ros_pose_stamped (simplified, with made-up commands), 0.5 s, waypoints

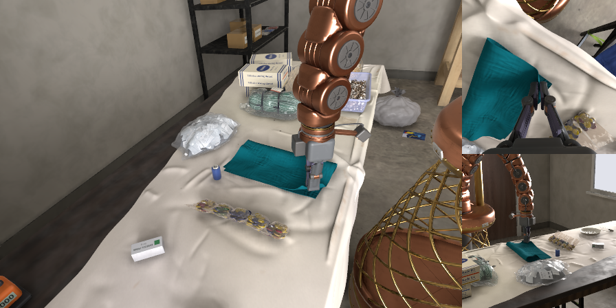R 419 254 27, 0 0 -100, -52 85 0, 3. Camera 327 738 457, 43 -70 -57, -88 -46 -10
pose: {position: {x: 0.4193, y: 0.2535, z: 0.0274}, orientation: {x: 0.273, y: -0.962, z: 0.001, w: 0.002}}
gripper: {position: 0.0032}

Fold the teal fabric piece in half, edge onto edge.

pose: {position: {x: 0.4179, y: 0.2553, z: 0.0236}, orientation: {x: 0.273, y: -0.962, z: 0.000, w: 0.002}}
gripper: {position: 0.0433}
